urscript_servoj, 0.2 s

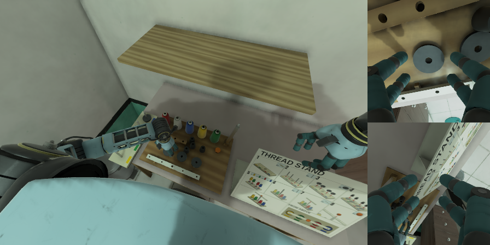R joints 79 82 -74 130 -88 95 23, 360 -301 334, -1 0 -100, -91 -41 1, 29, tips 19 -23 131, 19 23 131, -19 23 131, -19 -23 131. L joints 11 42 -49 111 -145 84 -60, 338 185 50, 0 -1 -100, -33 -94 0, 57, tips 19 37 131, 19 -37 131, -19 -37 131, -19 37 131. Torso joints 845. Base. Head 18 58. Camera 118 20 730, 50 16 -85, 31 -95 0
servoj([1.3822, 1.4360, -1.2935, 2.2697, -1.5318, 1.6614, 0.4086]) # right
rq_move(188) # right
set_thumb([0.019, -0.023, 0.131]) # right
set_index([0.019, 0.023, 0.131]) # right
set_middle([-0.019, 0.023, 0.131]) # right
set_ring([-0.019, -0.023, 0.131]) # right
servoj([0.1862, 0.7395, -0.8518, 1.9314, -2.5233, 1.4689, -1.0429]) # left
rq_move(124) # left
set_thumb([0.019, 0.037, 0.131]) # left
set_index([0.019, -0.037, 0.131]) # left
set_middle([-0.019, -0.037, 0.131]) # left
set_ring([-0.019, 0.037, 0.131]) # left
set_torso([0.845])
set_base([0.000, 0.000, 0.0000])
set_head([0.3131, 1.0111])

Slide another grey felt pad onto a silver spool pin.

rq_move(187) # right
set_ring([-0.019, -0.022, 0.131]) # right
servoj([0.1799, 0.7154, -0.8745, 1.8590, -2.5477, 1.4109, -1.0599]) # left
rq_move(123) # left
set_base([0.000, 0.000, -0.0001])
set_head([0.3102, 1.0108])
